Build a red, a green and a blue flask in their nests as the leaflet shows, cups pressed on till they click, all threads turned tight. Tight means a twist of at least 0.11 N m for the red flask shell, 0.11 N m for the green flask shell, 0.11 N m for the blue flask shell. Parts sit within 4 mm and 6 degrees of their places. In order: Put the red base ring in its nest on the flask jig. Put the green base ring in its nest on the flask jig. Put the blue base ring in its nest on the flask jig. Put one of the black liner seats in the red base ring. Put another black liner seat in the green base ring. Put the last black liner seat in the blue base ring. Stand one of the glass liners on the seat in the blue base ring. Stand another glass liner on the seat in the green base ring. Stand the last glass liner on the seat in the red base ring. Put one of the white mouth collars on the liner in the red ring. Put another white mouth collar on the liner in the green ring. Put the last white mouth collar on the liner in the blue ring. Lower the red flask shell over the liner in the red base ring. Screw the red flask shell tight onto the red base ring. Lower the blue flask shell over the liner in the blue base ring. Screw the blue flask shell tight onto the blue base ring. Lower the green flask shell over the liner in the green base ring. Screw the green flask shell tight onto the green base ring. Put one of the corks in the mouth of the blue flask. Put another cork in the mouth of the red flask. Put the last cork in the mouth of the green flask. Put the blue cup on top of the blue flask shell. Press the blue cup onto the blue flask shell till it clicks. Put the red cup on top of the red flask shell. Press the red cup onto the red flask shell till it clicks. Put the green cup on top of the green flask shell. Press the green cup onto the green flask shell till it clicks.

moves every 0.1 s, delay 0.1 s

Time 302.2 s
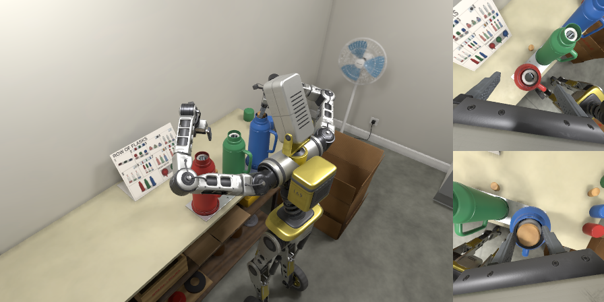C540 R548735618476597505520500598055e630702604 L465707526507591542599500483110e461689438

R501480499 L485513497501508500460
R502471495501496503500 L479520496502510499500
R506465490501492506500 L477523496502510499500
R511464482501491508500 L481520497501508500500
R514466477501491508500e520495493 L488513498501505500500
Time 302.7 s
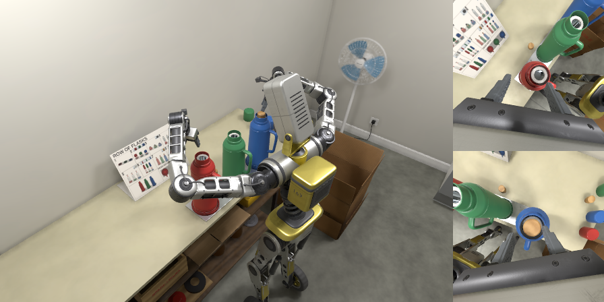C540 R550721615470595504512500599055e631699603 L456716525514589542595500469070e459695436

R515471477500492507500e520494492 L494506499501503500500
R513475480499494506500e515497494
R510482486500496505500
R507489492500497503500
R503495496
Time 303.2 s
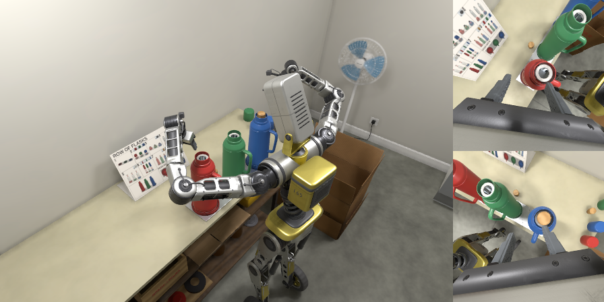C540 R557708605458591501501499600055e639697599 L454719524516589543594500465070e459697436

hold
hold
hold
hold
B500500497
B500500490
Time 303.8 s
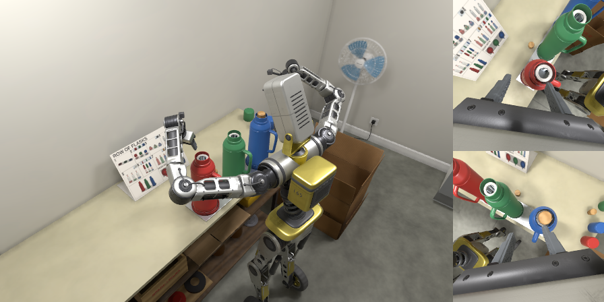C540 R557707604458591500500500600055e640697599 L454719524516589543594500465070e459697436

B500500482
B500500474
R501500500 L501500501 B500500467
R501500500 B500500460
B500500454
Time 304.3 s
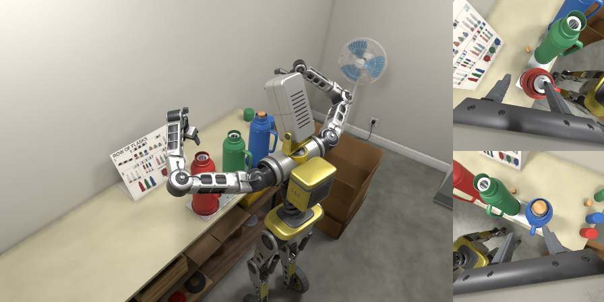C540 R568707605459591504509500600055e648697594 L458719536520589541590500457070e455697445

R501500500 B500500448
B500500442
L500500501 B500500436
B500500431
B500500428
